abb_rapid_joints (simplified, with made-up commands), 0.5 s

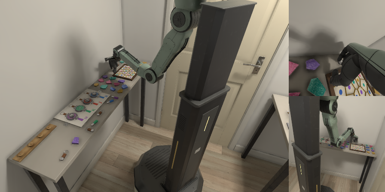R joints -11 18 86 -14 -68 23, 708 92 32, 4 0 -100, 98 -19 4, 22, tips 22 27 129, 23 85 130, 8 52 89, -13 48 79. Torso joints 714. Base. Camera -522 680 787, 64 -48 -60, -58 -81 3
MoveAbsJ [-10.9,18.5,86.5,-14.0,-68.4,22.7], v10, fine, tool0;
g_MoveTo 22.2;
Set_thumb [22.1,27.5,128.7];
Set_index [22.7,85.1,130.3];
Set_middle [8.3,52.4,89.3];
Set_ring [-13.3,48.1,79.5];
Set_torso [714.0];
Set_base [0.0,0.0,0.0];

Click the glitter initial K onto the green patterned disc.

MoveAbsJ [-11.2,25.3,75.7,-27.4,-72.9,45.4], v150, fine, tool0;
g_MoveTo 22.4;
Set_thumb [22.1,27.2,128.7];
Set_middle [8.3,52.4,89.0];
Set_ring [-13.3,48.1,78.9];
